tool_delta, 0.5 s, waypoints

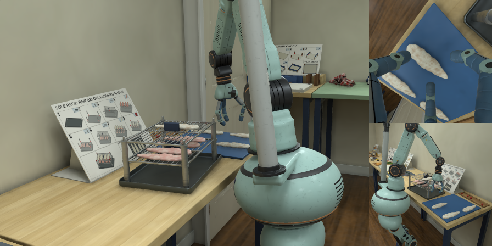R 170 357 1554, 14 99 -6, -95 15 28, 68, tips 0 -42 144, 36 21 144, -36 21 144. Base. Camera 495, -1 23 97, 100 4 0

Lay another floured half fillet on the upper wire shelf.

R452471584503500505501t500500500i500500500m500500500 B500500500
